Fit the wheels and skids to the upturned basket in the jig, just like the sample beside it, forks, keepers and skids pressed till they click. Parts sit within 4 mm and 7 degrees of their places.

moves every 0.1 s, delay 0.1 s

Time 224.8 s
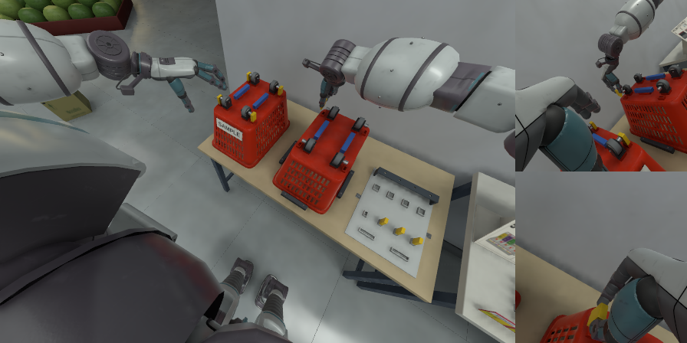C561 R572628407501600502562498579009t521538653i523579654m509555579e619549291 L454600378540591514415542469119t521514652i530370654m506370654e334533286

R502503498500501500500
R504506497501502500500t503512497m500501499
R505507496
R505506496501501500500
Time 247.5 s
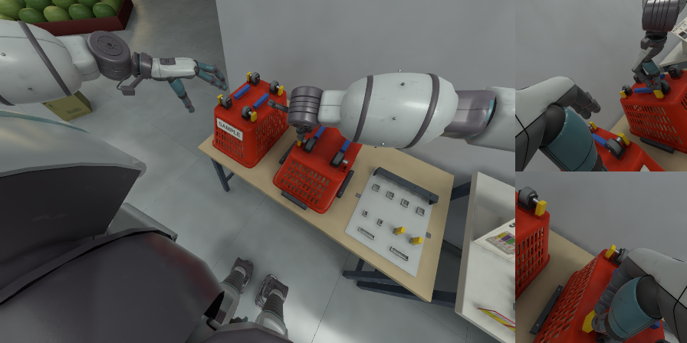C561 R543629360502600502563497578000t520547654i524568656m509555593e625547288 L454600378540591514415542469119t521514652i530370654m506370654e334533287

R502494501t502509496i502487496m500499496e500492501
R501494501t502514494i503484494
Rt502513496i502488496m500500496
Rt502513496i502487495m500500496
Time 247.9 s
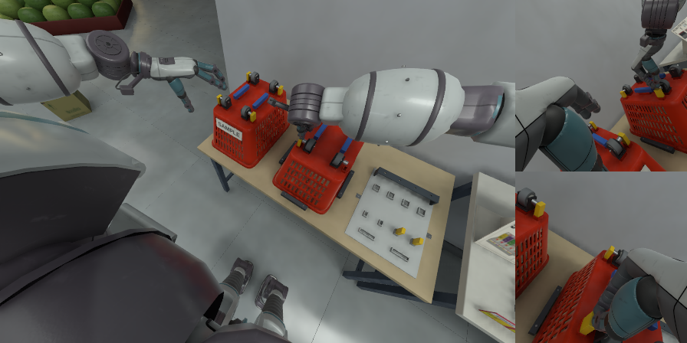C561 R543627359502600502563497578000t521549653i525563655m509554589e624544286 L454600378540591514415542469119t521514652i530370654m506370654e334533286

Ri502488495
R500495500t502505498i501497498m500499500
R502488499t501489500i498516502m500500504
R507480495t500478501i497524500m500500507
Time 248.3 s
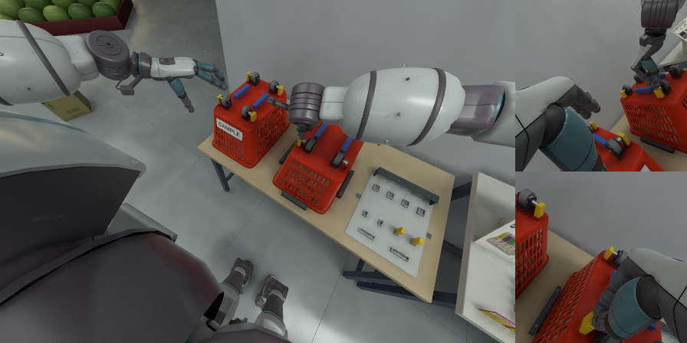C561 R543626359502600502563497578000t521549653i525564654m509554586e625544287 L454600378540591514415542468119t521514652i530370654m506370654e334533286

R513477490t500479501i497522500
R523478483e521483477
R533482477i499505500e528484468
R541487473e533487459
